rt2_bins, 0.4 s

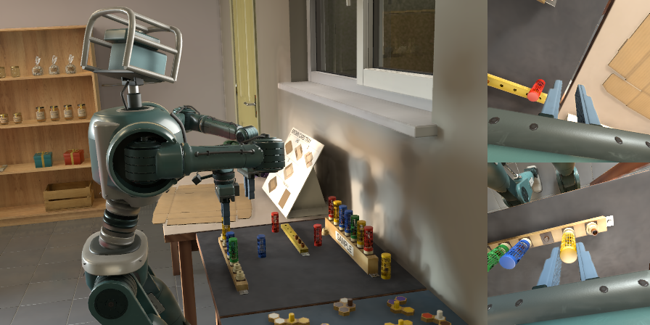R 271 107 108, -1 1 -100, -1 100 1, 24. L 380 288 126, 0 0 -100, -19 98 0, 22. Base. Camera 92 -1508 670, 15 96 -23, 99 -16 -5

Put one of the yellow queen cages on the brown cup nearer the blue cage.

0 128 128 124 128 128 128 206 128 128 128 128 128 128 203 128 128 128
